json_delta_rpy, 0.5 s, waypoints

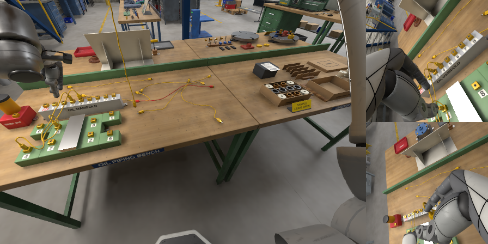R 686 110 596, -14 88 -46, 83 -15 -53, 16, tips 15 28 134, 16 73 136, 7 47 80, -11 43 71. L 623 354 254, -6 30 -95, -98 -18 0, 16, tips 15 -28 134, 16 -73 135, 7 -47 80, -11 -43 71. Base. Head -9 46. Camera 133 -11 538, 69 -11 -72, -15 -99 0

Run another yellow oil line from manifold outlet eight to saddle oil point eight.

{"right": {"position": {"x": 2.2, "y": -1.8, "z": -0.8}, "rotation": {"roll": 0.0, "pitch": 0.1, "yaw": -0.1}, "thumb": {"thumb_x": -0.3, "thumb_y": -0.4, "thumb_z": -0.4}, "index": {"index_x": -0.1, "index_y": -0.7, "index_z": -0.1}, "middle": {"middle_x": -0.1, "middle_y": 0.0, "middle_z": 0.0}, "ring": {"ring_x": 0.0, "ring_y": 0.0, "ring_z": 0.1}}, "left": {"position": {"x": 1.4, "y": -0.9, "z": -0.5}, "rotation": {"roll": 0.0, "pitch": 0.1, "yaw": 0.0}, "thumb": {"thumb_x": 0.3, "thumb_y": -0.1, "thumb_z": 0.0}, "index": {"index_x": -0.2, "index_y": -0.2, "index_z": 0.0}, "middle": {"middle_x": -0.1, "middle_y": 0.1, "middle_z": 0.0}, "ring": {"ring_x": 0.0, "ring_y": -0.5, "ring_z": -0.5}}, "base": {"forward": -41.7, "left": -39.0, "turn_left": 3.4}}
